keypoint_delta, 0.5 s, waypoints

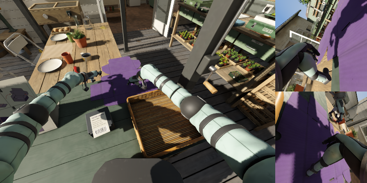R -23 548 491, 6 99 16, -94 0 35, 61, tips 13 -11 103, 13 89 104, 5 36 63. L -302 551 577, 1 88 48, -65 37 -67, 28, tips 13 -11 91, 13 -67 91, 5 -36 62. Base. Head 0 45. Camera 578, 0 78 63, 100 0 0

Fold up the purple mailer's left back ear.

R500500500504501498495500501t499500500i500500500m500500500 L502520495502498504496501498t500500500i500500500m500500501 B500500500 E501500
